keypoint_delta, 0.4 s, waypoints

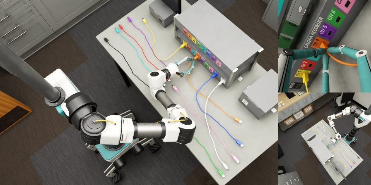R 104 1376 741, 74 37 56, -30 93 -22, 3, tips 0 -3 196, 7 9 198, -6 7 198. Base. Camera 1428, -14 92 37, 99 15 0

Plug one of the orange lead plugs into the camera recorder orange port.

R498501500500503498503494500t500494502i499495499m499497500
